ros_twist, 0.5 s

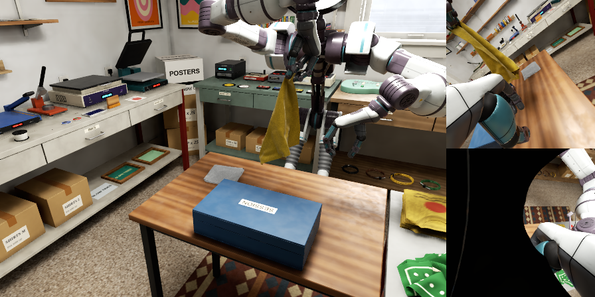R 664 34 1256, 42 -35 -84, -65 53 -54, 0, tips 15 50 154, 26 63 154, 6 65 155. L 634 223 1001, 12 -6 -99, -18 98 -8, 40, tips 22 -28 153, 30 -88 155, 6 -88 154. Base. Camera 1655 294 1456, -80 -42 -42, -45 89 -2

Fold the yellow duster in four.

right_twist: {linear: {x: 0.006, y: -0.009, z: 0.000}, angular: {x: 0.00, y: 0.00, z: -0.26}}
right_gripper: {position: 0.000}
right_thumb: {thumb_x: 0.000, thumb_y: 0.000, thumb_z: 0.000}
right_index: {index_x: 0.000, index_y: 0.000, index_z: 0.000}
right_middle: {middle_x: 0.000, middle_y: 0.000, middle_z: 0.000}
left_twist: {linear: {x: 0.014, y: -0.009, z: 0.000}, angular: {x: -0.12, y: 0.50, z: 0.42}}
left_gripper: {position: 0.040}
left_thumb: {thumb_x: 0.000, thumb_y: 0.000, thumb_z: 0.000}
left_index: {index_x: 0.000, index_y: 0.000, index_z: 0.000}
left_middle: {middle_x: 0.000, middle_y: 0.000, middle_z: 0.000}
cmd_vel: {linear: {x: 0.000, y: 0.000}, angular: {z: 0.000}}
